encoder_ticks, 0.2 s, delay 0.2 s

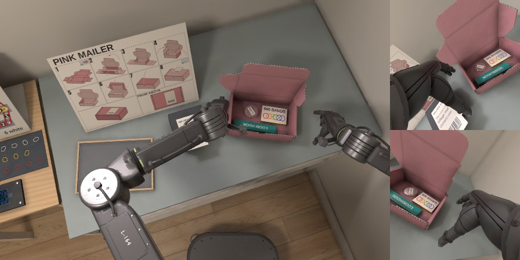R joints 61 57 -78 111 40 -58 76, 542 -193 940, 4 24 -97, 99 -12 1, 61, tips 13 -11 103, 13 89 104, 5 37 62, -9 33 56, -18 33 50. L joints 73 40 -83 102 53 -64 64, 559 95 967, -10 -16 -98, -99 11 9, 81, tips 13 11 103, 20 -89 104, 5 -89 105, -9 -34 56, -18 -33 50. Torso joints 772. Base. Camera 236 188 1888, 30 0 -95, 0 -100 0
2747,2694,1164,3316,2500,1391,2916,61,13,-11,103,13,89,104,5,37,62,-9,33,56,-18,33,50,2878,2507,1106,3206,2654,1321,2773,81,13,11,103,20,-89,104,5,-89,105,-9,-34,56,-18,-33,50,772,0,0,2048

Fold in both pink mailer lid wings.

2759,2654,1156,3275,2501,1390,2913,61,12,-10,103,13,89,104,5,37,63,-8,34,56,-18,32,50,2876,2494,1115,3124,2714,1355,2702,81,13,11,103,20,-88,104,5,-89,105,-9,-34,55,-18,-33,50,772,0,0,2048
